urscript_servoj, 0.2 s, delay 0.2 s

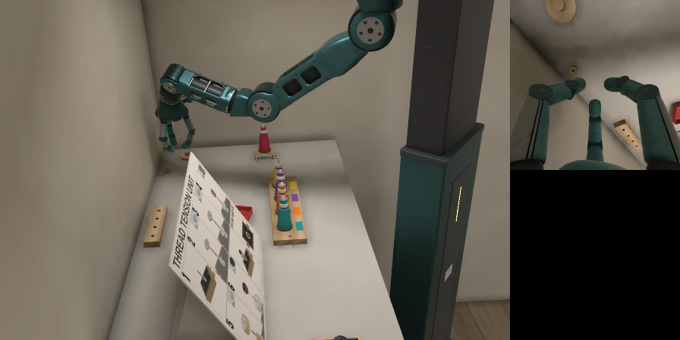R joints -23 46 63 -28 -81 -137, 631 183 109, 0 0 -100, -92 38 0, 30, tips 0 -23 153, 20 12 153, -20 12 152. Torso joints 660. Base. Camera -536 1158 822, 58 -66 -48, -77 -63 -6
servoj([-0.4090, 0.8083, 1.1079, -0.4877, -1.4073, -2.3891])
rq_move(203)
set_thumb([0.000, -0.023, 0.153])
set_index([0.020, 0.012, 0.153])
set_middle([-0.020, 0.012, 0.152])
set_torso([0.660])
set_base([0.000, 0.000, 0.0000])

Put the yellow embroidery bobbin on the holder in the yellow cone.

servoj([-0.4092, 0.8128, 1.1181, -0.4870, -1.4198, -2.3958])
rq_move(202)
set_index([0.020, 0.012, 0.152])
set_torso([0.619])
set_base([0.000, 0.000, 0.0001])
